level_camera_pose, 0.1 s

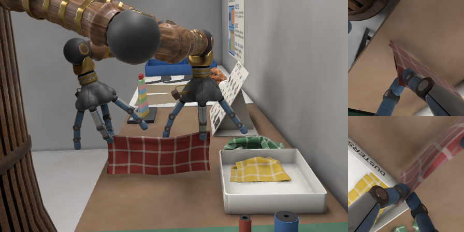R 74 376 1194, 0 100 0, 2 0 100, 0, tips 0 -9 181, 115 0 177, 1 10 179, -129 0 171. L -221 378 1214, 27 96 -1, 9 -1 100, 0, tips 0 5 181, 115 0 177, -1 -15 181, -115 0 177. Base. Camera 522, -1 26 97, 100 4 0
R519594549500600500502500600000t500500500i500500500m500500500r500500500 L445594553527596499509499600000t500500500i500500500m500500500r500500500 B500500500

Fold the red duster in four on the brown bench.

R519594549501600501502499600000t500529480m499463472r499500500 L445594553527596499509498600000t500485492m501521488
